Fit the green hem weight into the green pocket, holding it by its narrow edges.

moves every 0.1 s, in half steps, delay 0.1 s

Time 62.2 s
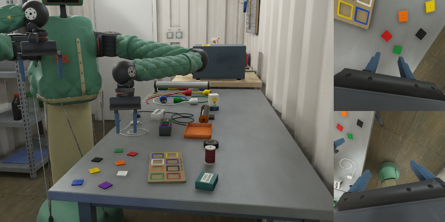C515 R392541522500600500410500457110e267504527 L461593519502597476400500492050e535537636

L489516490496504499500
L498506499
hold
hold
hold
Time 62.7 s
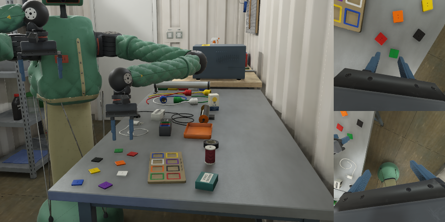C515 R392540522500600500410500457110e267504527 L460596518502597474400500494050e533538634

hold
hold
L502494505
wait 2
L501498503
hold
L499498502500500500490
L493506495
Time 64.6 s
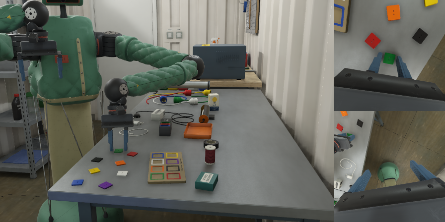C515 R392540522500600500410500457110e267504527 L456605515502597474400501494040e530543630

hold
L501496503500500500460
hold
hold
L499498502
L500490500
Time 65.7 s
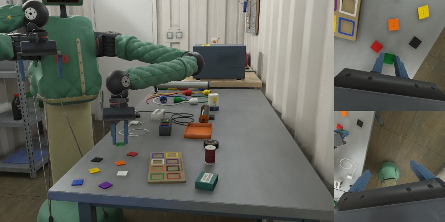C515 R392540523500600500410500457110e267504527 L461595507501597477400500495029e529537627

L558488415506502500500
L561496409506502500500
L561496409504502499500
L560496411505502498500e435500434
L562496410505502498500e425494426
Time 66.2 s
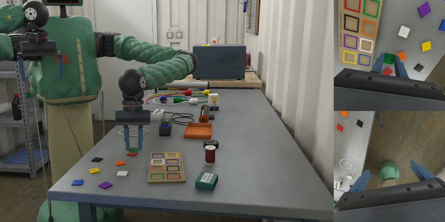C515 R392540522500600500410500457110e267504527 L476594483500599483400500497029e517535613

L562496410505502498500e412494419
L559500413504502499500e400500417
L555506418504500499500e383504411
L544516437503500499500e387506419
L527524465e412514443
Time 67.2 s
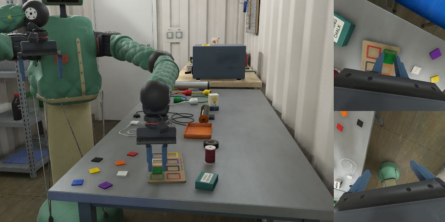C515 R392540523500600500410500457110e267504527 L493599459500599489400500498029e493534594

L499504504498500499500
L501510504496500501500
L502512505
L501510503
L499506502498500499500
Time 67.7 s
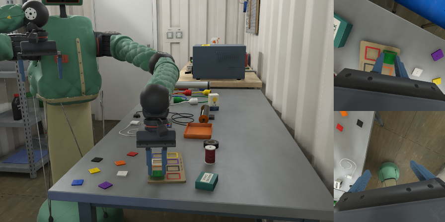C515 R392540523500600500410500457110e267504527 L492602459500599487400500498029e494536594

L499502502
L501500503
L501500503
L499500502
hold
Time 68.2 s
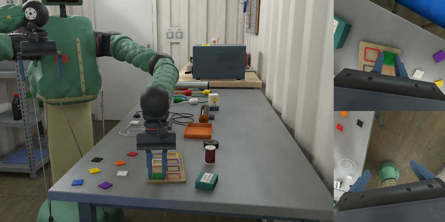C515 R392540523500600500410500457110e267504527 L493603459501599486400500498029e493537594

hold
L501498504
L501498504500500500510
L501498504500500500505
hold
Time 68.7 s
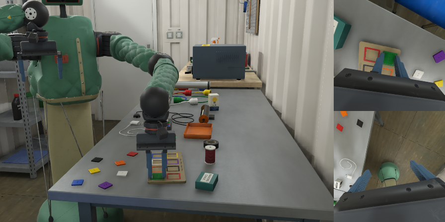C515 R392540522500600500410500457110e267504527 L493603459501599486400500498038e493537594

hold
L501494504
L500482506
L500464511500500500540
L500436517500500500540
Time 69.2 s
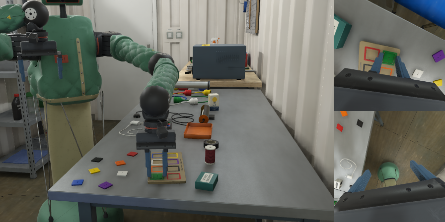C515 R392540522500600500410500457110e267504527 L492601459501599487400500498034e495535595

L498412523499500502540
L499400525499500502534e510458502
L497406525
L500424519
L497448514500500500500
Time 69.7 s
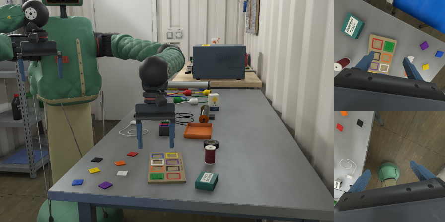C515 R392540523500600500410500457110e267504527 L492578464500599486400500498080e503525599

L499478508
hold
hold
R501496504
L501496504
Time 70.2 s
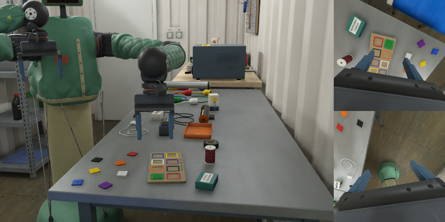C515 R392540522500600500410500457110e267504527 L492576465500599486400500498080e504524600

hold
L501496504
L499496504
hold
hold
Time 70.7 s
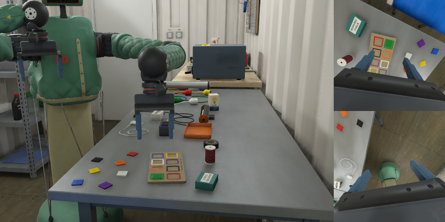C515 R392540523500600500410500457110e267504527 L491576465500599486400500498080e504524600

L501496504
hold
hold
hold
hold
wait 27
done
